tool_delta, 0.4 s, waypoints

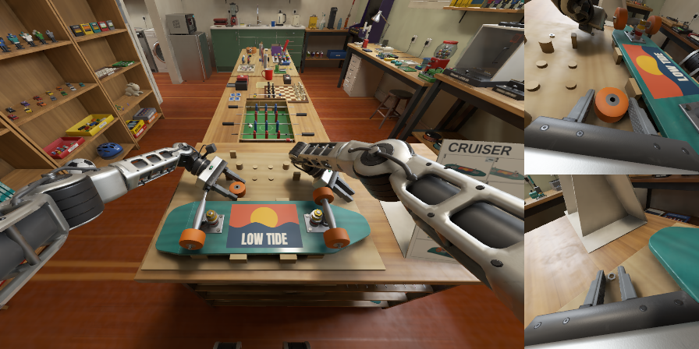R 283 450 355, 76 47 -45, -50 -1 -86, 23. L -81 444 376, 84 47 -28, -32 1 -95, 59. Base. Head 0 45. Camera 473, 0 71 71, 100 0 0

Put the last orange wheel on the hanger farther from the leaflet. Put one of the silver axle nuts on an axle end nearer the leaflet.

R498500501500500500477 L499500500500500500460 B500500500 E499500
